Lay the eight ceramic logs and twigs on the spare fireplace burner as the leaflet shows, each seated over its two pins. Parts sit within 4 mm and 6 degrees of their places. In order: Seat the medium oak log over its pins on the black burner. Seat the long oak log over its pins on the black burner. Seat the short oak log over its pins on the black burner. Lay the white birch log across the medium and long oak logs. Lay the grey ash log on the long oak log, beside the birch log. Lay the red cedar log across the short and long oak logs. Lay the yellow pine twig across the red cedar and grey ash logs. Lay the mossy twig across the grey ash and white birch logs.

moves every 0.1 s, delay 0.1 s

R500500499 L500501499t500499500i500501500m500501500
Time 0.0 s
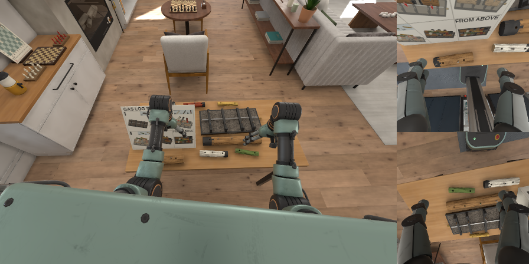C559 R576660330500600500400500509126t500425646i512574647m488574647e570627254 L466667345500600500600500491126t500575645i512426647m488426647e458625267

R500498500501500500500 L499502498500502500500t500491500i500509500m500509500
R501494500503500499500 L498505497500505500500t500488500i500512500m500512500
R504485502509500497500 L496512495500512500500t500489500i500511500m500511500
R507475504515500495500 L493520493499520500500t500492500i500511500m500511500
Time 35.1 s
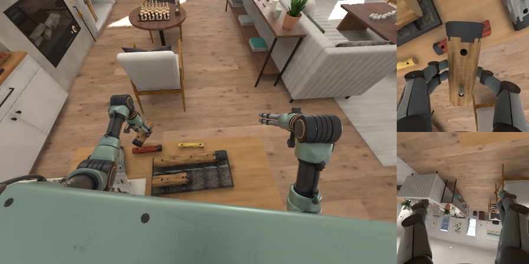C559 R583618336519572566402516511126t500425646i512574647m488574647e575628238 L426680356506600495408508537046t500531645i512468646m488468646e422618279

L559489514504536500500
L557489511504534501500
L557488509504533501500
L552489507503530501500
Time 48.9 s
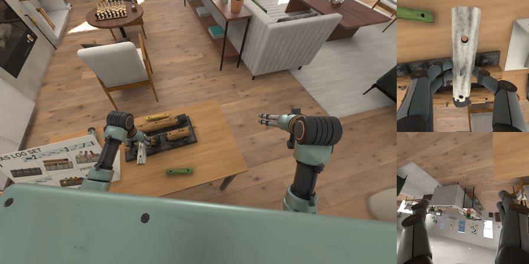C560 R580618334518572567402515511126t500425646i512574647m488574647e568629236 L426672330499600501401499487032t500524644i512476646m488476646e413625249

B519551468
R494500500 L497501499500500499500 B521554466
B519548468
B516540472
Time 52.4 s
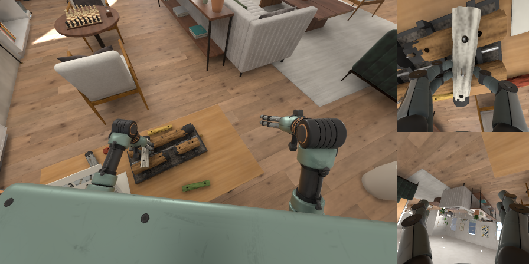C560 R582617331519572566402516511126t500425646i512574647m488574647e576628230 L430682326501600501401501488036t500527645i512474647m488474647e419626243

L495470500t500508500i500492500m500492500
L485470502498500500500t500513501i500487500m500487500
L472478503497499499500m500489500
L459490503496497498500
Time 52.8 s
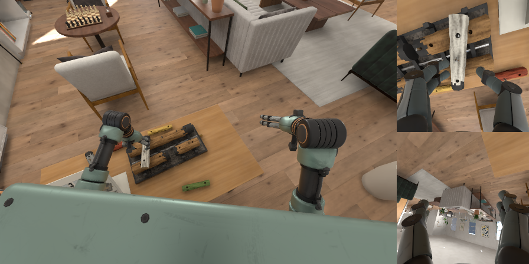C560 R582617331519572567402516511126t500425646i512574647m488574647e575628230 L425670327501600499401501488054t500536645i512465647m488465647e412624246

L447502501495494498500t500503500
L442512497495490498500
L438518493497487498500
L438520489499485499500
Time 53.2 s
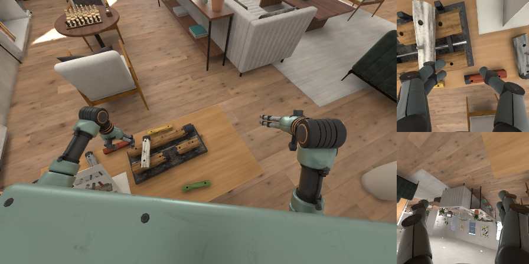C560 R582617331519572566402516511126t500425646i512574647m488574647e576628230 L403672327505600492403503476063t500541645i512460647m488461647e394613249

L439520487500484500500
L438518485501484501500
L440516483503484503500
L443513483504485504500
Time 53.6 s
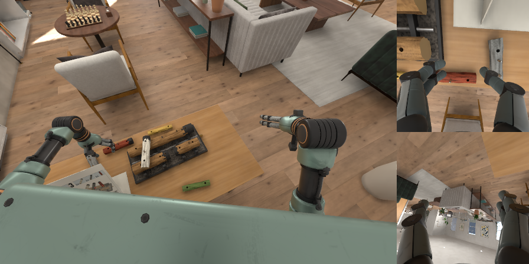C560 R582617331519572566402516511126t500425646i512574647m488574647e576628230 L376681323507600493411503454063t500541645i512460647m488461647e382602247

L447510482503486505500
L458507483503489505500
L469504487503493504500
L482502491502496503500
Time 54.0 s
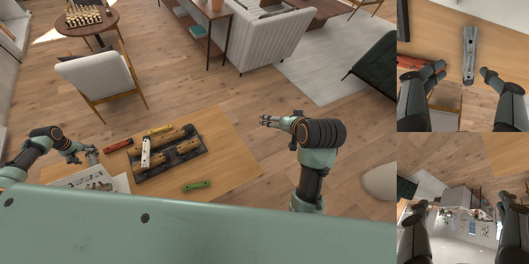C560 R582617331519572566402516511126t500425646i512574647m488574647e576628230 L354685317502600499422501438064t500541645i512460647m488461647e377595245

L493500494501498502500
L498499496
hold
hold
hold
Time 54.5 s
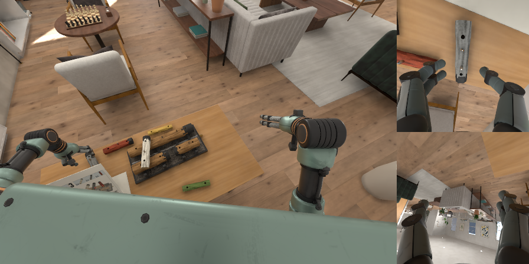C560 R582617331519572566402516511126t500425646i512574647m488574647e576628230 L351686315500600500423500436064t500541645i512460647m488461647e376594244

hold
L502498496
L503498496
L502498497
hold
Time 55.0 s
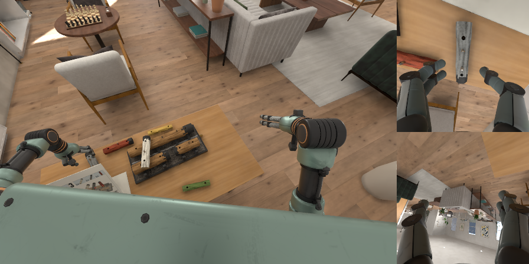C560 R582617331519572566402516511126t500425646i512574647m488574647e576628230 L351686315500600500423500436064t500541645i512460647m488461647e376593244

hold
L500500497t500499500i500501500m500501500
L501507497t500495500i500505500m500505500
L501515497
L501522497t500495500i500505500m500505500
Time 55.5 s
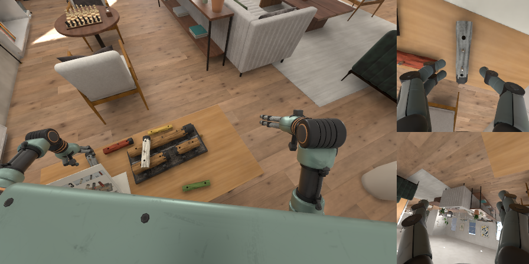C560 R582617331519572566402516511126t500425646i512574647m488574647e576628230 L351687315500600500423500436061t500540645i512461647m488461647e377595244

L501527497t500495500i500505500m500505500
L501528498t500495500i500505500m500505500
L502526498t500495500i500505500m500505500
L502519497t500495500i500505500m500505500
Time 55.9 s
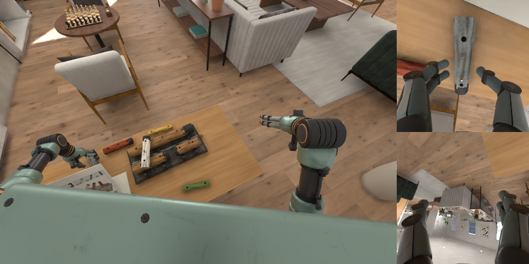C560 R582617331519572566402516511126t500425646i512574647m488574647e576628230 L351698315500600500423500436049t500533646i512467647m488467647e384603249

L501512497t500495500i500505500m500505500
L501506497t500495500i500505500m500505500
Lt500495500i500505500m500505500
L500498497t500499500i500505500m500505500
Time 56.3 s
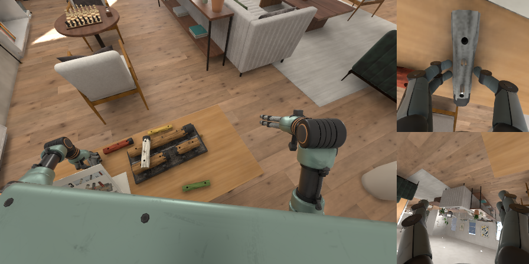C560 R582617331519572566402516511126t500425646i512574647m488574647e576628230 L352705315500600500423500436038t500528646i512473647m488473647e388606254

L500498497500499500500t500499500i500501500m500501500
Lt500488496i500509497m500509497
Lt500476490i500517494m500517494
L501498497t500468485i500523491m500524491
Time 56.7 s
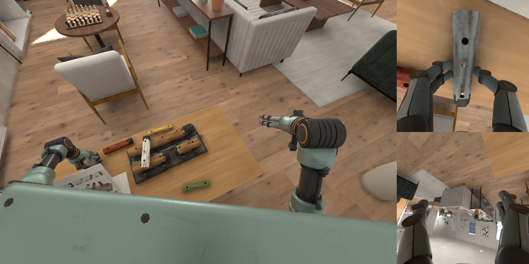C560 R582617331519572566402516511126t500425646i512574647m488574647e576628230 L352705315501600499423500436035t500527646i512475647m488475647e388606254

L501494497
L502490497t500471487i500523491
L506484500
L513477503499500499500
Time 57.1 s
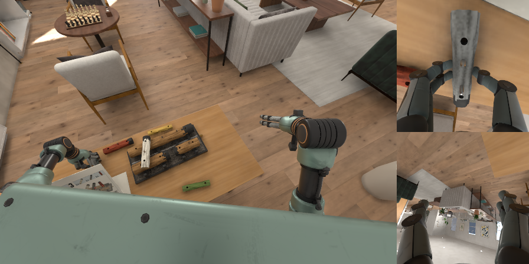C560 R582617331519572566402516511126t500425646i512574647m488574647e576628230 L352704315501600500423500436032t500524644i512476646m488476646e387605252

L527473507498500497500
L541472509497500496500
L550473508496501497500
L554476505495503498500
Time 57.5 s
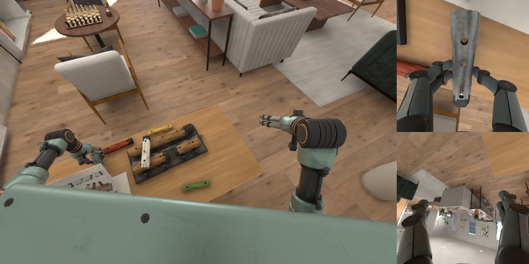C560 R582617331519572566402516511126t500425646i512574647m488574647e576628230 L364693319504600496423501436032t500524644i512476646m488476646e384603248

L557477501495504498500
L557478497496505499500
L556478494498506500500
L556478492499507501500
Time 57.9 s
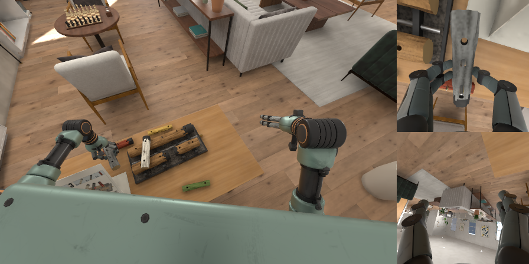C560 R582617331519572566402516511126t500425646i512574647m488574647e576628230 L388683321506599489420498441032t500524644i512476646m488476646e387607246

L555478490501507502500
L555477488503507502500
L550478487505507502500
L546479488506506501500
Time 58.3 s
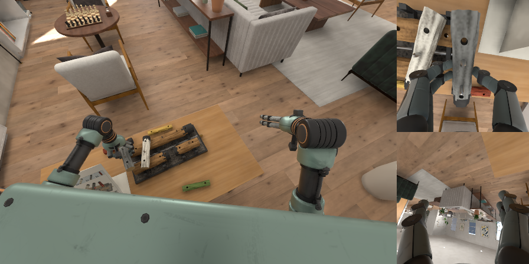C560 R582617331519572566402516511126t500425646i512574647m488574647e576628230 L412674317502599490414497450032t500524644i512476646m488476646e396614241

L536482489506504500500
L526487491505503500500
L514493494503502500500
L506497496501501500500
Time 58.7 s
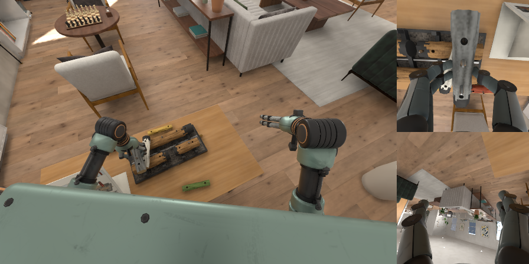C560 R582617331519572566402516511126t500425646i512574647m488574647e575628230 L429665314500600499410499456032t500524644i512476646m488476646e407621236

hold
hold
hold
hold
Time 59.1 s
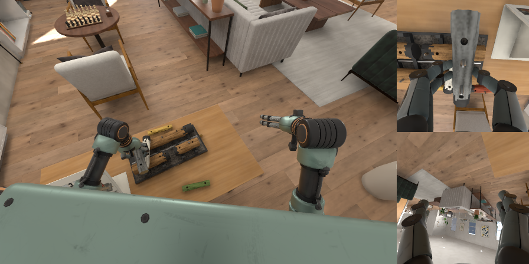C560 R582617331519572566402516511126t500425646i512574647m488574647e576628230 L431665313500600499410500457032t500524644i512476646m488476646e409622235

hold
hold
L498501498
L497501498
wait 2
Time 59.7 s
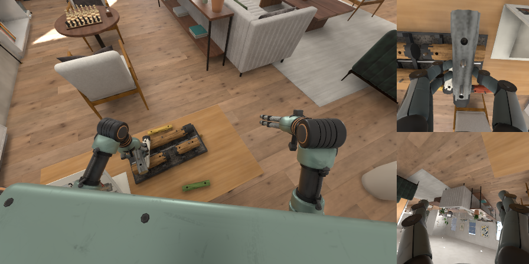C560 R582617331519572566402516511126t500425646i512574647m488574647e576628230 L430665313500600499410500457032t500524644i512476646m488476646e409622235

hold
B502500497
B510499484
B520497467
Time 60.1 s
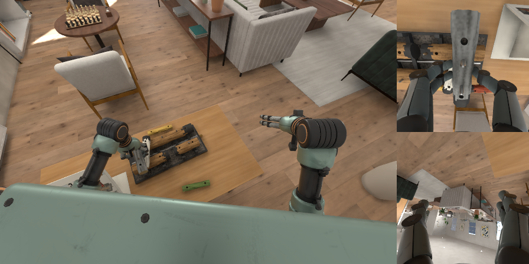C560 R582617331519572567402516511126t500425646i512574647m488574647e576628230 L430665313500600499410500457032t500524644i512476646m488476646e409622235

B528495454
B529495452
B525496458
B515497476
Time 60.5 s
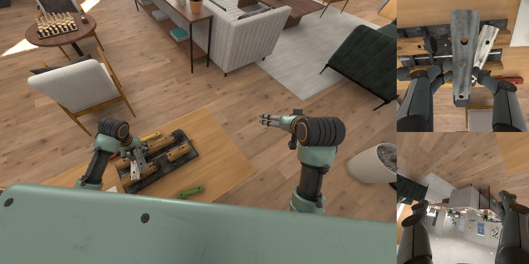C560 R584617334519572567402516511126t500425646i512574647m488574647e581628234 L432665316500600500410500457032t500524644i512476646m488476646e414623239

hold
R503496489
L497499493
hold
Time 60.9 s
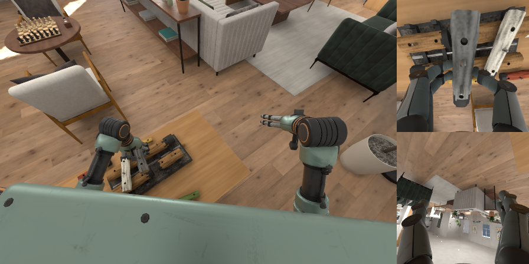C560 R584617332519572566402516511126t500425646i512574647m488574647e581627231 L432665314500600499410499457032t500524644i512476646m488476646e412623236

R505503504
hold
hold
hold
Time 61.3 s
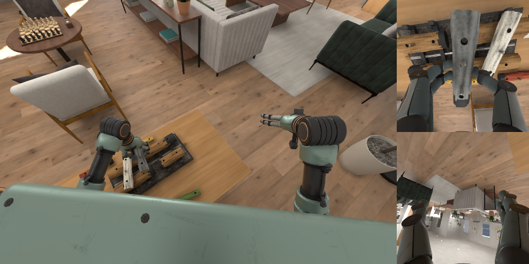C560 R585617334519572566402516511126t500425646i512574647m488574647e583627233 L432665316500600499410500457032t500524644i512476646m488476646e415624239

hold
R503499495 Lt500472488i500524491m500524490
R503500498 L501505499
L502515499500500499500
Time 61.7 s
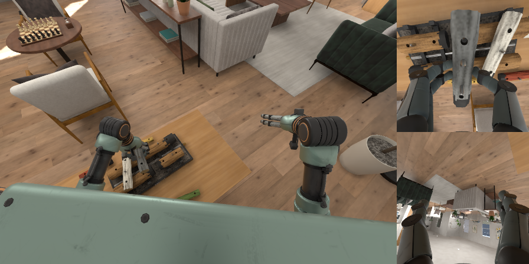C560 R585617334519572567402516511126t500425646i512574647m488574647e583627233 L432665315500600500410500457032t500524644i512476646m488476646e414623239

L502521498501501499500
L502522497501501499500
R504500497 L501518497
L501515497
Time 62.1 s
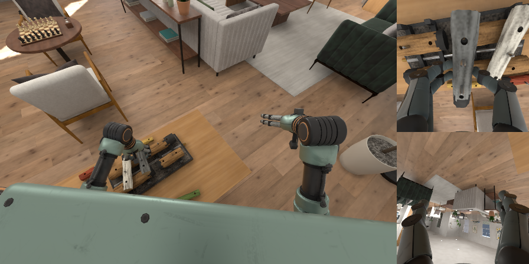C560 R584617334519572566402516511126t500425646i512574647m488574647e582627233 L432673315502600500410501457032t500524644i512476646m488476646e416624235

L501513498
L501511499
L501510499
L501510498
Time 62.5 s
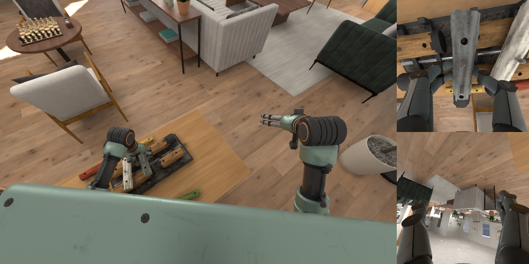C560 R585617334519572566402516511126t500425646i512574647m488574647e582627233 L432679315502600500410502457032t500524644i512476646m488476646e418625235

L500510498500500500500
L500508499
L499506499
hold
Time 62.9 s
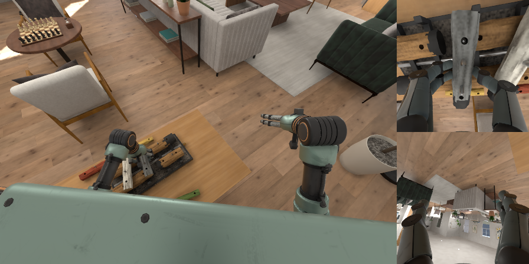C560 R584617334519572566402516511126t500425646i512574647m488574647e582627233 L432683315502600501409502458032t500524644i512476646m488476645e419625234

hold
Lt500478492i500518494m500518494
L500499498t500492498i500506499m500506499
L500496498t500501500i500499500m500499500
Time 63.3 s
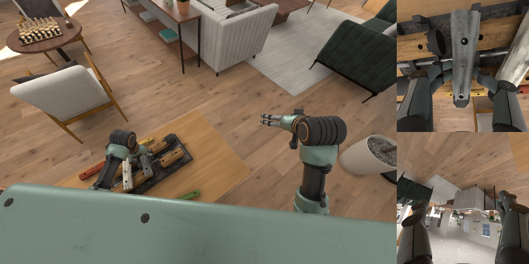C560 R584617334519572566402516511126t500425646i512574647m488574647e582627233 L432684315502600500409502458032t500524644i512475646m488475646e419625234

L500490498t500502500i500498500m500498500
L499479498500501500500t500503500i500498500m500498500
L496469499500504500500t500504500i500497500m500497500
L486469502498513500500t500512500i500488500m500488500
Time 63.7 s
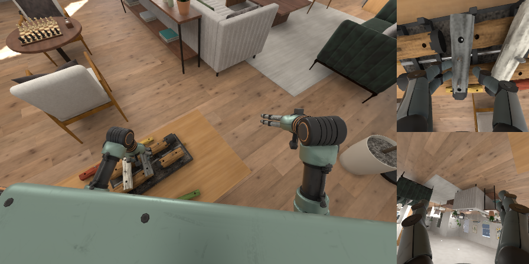C560 R584617334519572566402516511126t500425646i512574647m488574647e582627233 L432677315502600500409502459037t500527645i512473646m488473646e417624235

L474474504496522500500t500513500i500488500m500488500
L462484504495530499500
L453493503495536498500
L449502501496536496500i500498500
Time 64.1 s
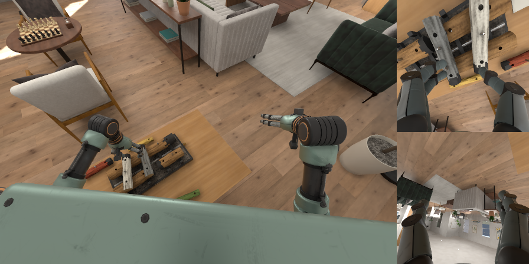C560 R584617334519572566402516511126t500425646i512574647m488574647e582627233 L418668316502600494400502495061t500540645i512462646m488462646e400616241

L446508499497536494500
L445514496500533494500
L444518494503530495500t500501501
L443520492505526497500
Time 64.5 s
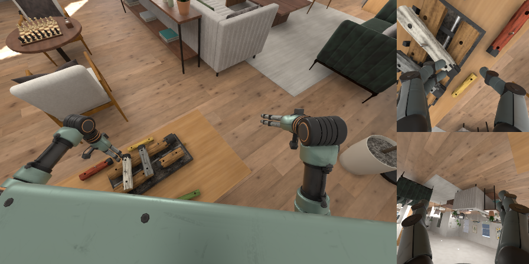C560 R585617334519572566402516511126t500425646i512574647m488574647e583627233 L395672316506599489411510545063t500541645i512461646m488461646e384601243

L443520491506523499500
L446519488506520501500
L451517486506517503500
L461513487506513504500
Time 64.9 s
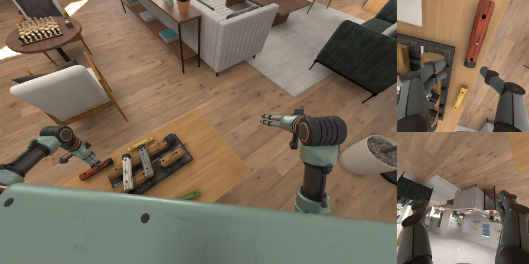C560 R585617334519572566402516511126t500425646i512574647m488574647e583627233 L370682313505600495431507572064t500542646i512461646m488461646e377591242

L473508489504509503500
L485504492502505502500
L493502495502502502500
hold
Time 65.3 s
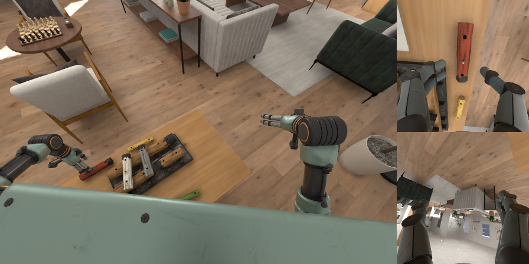C560 R585617334519572566402516511126t500425646i512574647m488574647e583627233 L359686310501600499440501580064t500541646i512461646m488461646e375587240

hold
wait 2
L500498497
L500497497
L501496497
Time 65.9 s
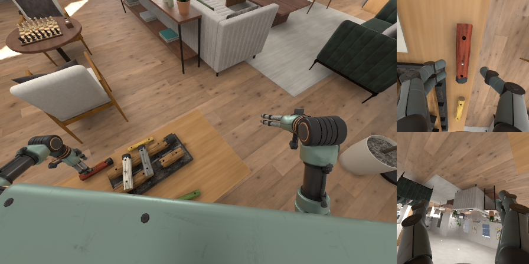C560 R585617334519572566402516511126t500425646i512574647m488574647e583627233 L359686310500600500440500580064t500541646i512461646m488461646e375587240

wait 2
L501498497
hold
L501499498t500497500i500503500m500503501
L501505498t500495500i500505500m500505501
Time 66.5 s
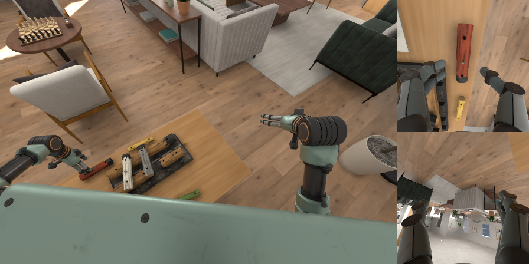C560 R585617334519572566402516511126t500425646i512574647m488574647e583627233 L359686310500600500440500580064t500541646i512461646m488461646e374587240

L501513498m500505500
L501521498t500495500i500505500m500505500
L501527498t500495500i500505500m500505500
L501528498t500495500i500505500m500505500
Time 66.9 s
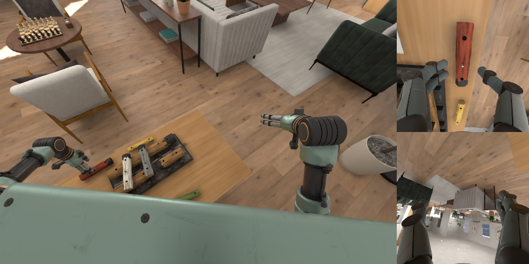C560 R585617334519572566402516511126t500425646i512574647m488574647e583627233 L359691310500600500440500580055t500537646i512465647m488466647e378594240

L501525499500500501500t500495500i500505500m500505500
L502519498t500495500i500505500m500505500
L502513498t500494500i500505500m500505500
L500506498t500494500i500505500m500505500
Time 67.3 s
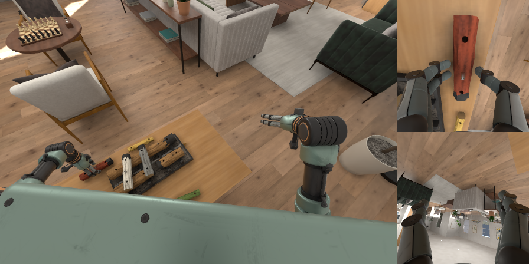C560 R585617334519572566402516511126t500425646i512574647m488574647e583627233 L360703310500600500440501580043t500531646i512471647m488471647e386604244

Lt500494500i500505500m500505500
Lt500499500i500505500m500501500
Lt500494498i500504499m500504499
Lt500482494i500512496m500513496
L500495498t500471488i500520493m500521493
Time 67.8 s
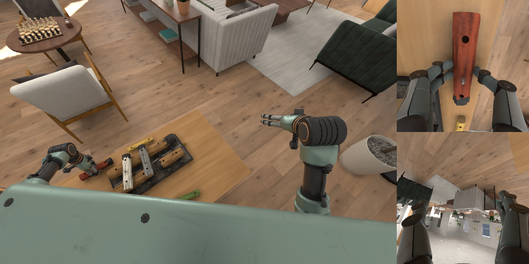C560 R585617334519572566402516511126t500425646i512574647m488574647e583627233 L360705310500600500440500580035t500526646i512475647m488475647e387605245

L502489499t500469485i500523491m500524491
L508481506501499499500t500469486i500524491m500525491
L516475516501496498500t500470486
L525471526501493497500i500525491
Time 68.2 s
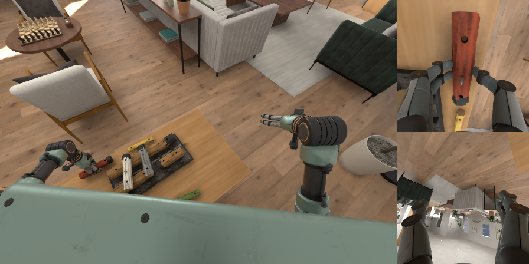C560 R585617334519572566402516511126t500425646i512574647m488574647e583627233 L362700312501600500439500579032t500524645i512475646m488475646e386603244

L535468534502491497500
L541467537502488497500
L544467535501486496500
L547467532500483497500
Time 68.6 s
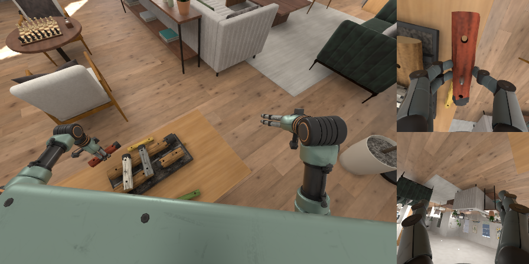C560 R585617334519572566402516511126t500425646i512574647m488574647e583627233 L377687328506600503427502568032t500524645i512475646m488475646e386603248

L550467529500480498500
L552469525501477499500
L553472522501474500500
L555476517500469500500
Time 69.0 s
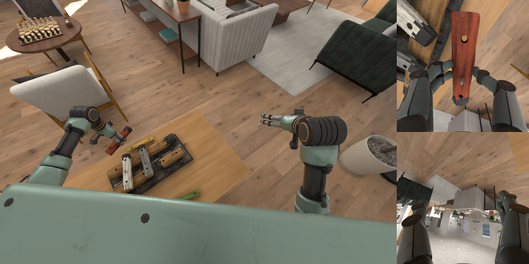C560 R585617334519572566402516511126t500425646i512574647m488574647e583627233 L399673341507600506409504542032t500524645i512475646m488475646e394609255

L555482511500465499500
L558488505500462499500
L557494499499461499500
L555501491498461499500
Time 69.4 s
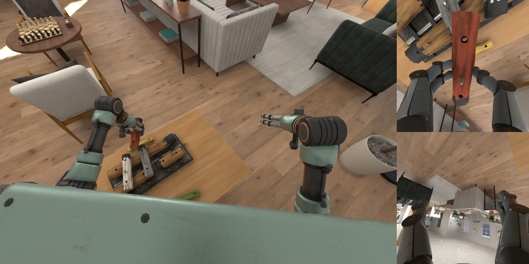C560 R585617333519572566402516511126t500425646i512574647m488574647e583627233 L424666346503600508401504489032t500524645i512475646m488475646e412619260

L553507485497461499500
L549512480496464499500
L546515476496467499500
L537515477496474500500
